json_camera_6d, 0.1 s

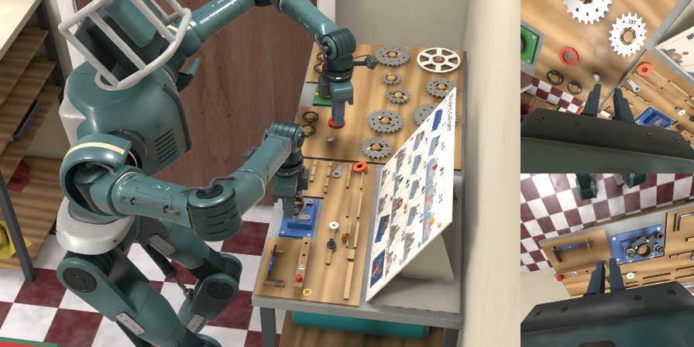R 63 79 1889, 6 74 67, 18 -67 72, 10. L 188 -138 2106, 4 75 67, 16 65 -74, 24. Base. Camera 1428, -5 -74 -67
{"right": {"position": [0.063, 0.079, 1.889], "rotation": [-0.983, -0.079, 0.168, 0.177, -0.668, 0.722], "gripper": 0.010}, "left": {"position": [0.188, -0.138, 2.106], "rotation": [0.986, -0.139, 0.095, 0.163, 0.652, -0.740], "gripper": 0.024}, "base": [0.000, 0.000, 0.000]}

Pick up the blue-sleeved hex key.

{"right": {"position": [0.058, 0.090, 1.879], "rotation": [-0.977, 0.177, -0.115, -0.204, -0.651, 0.731], "gripper": 0.010}, "left": {"position": [0.188, -0.138, 2.106], "rotation": [0.986, -0.139, 0.095, 0.163, 0.652, -0.740], "gripper": 0.024}, "base": [0.000, 0.000, 0.000]}
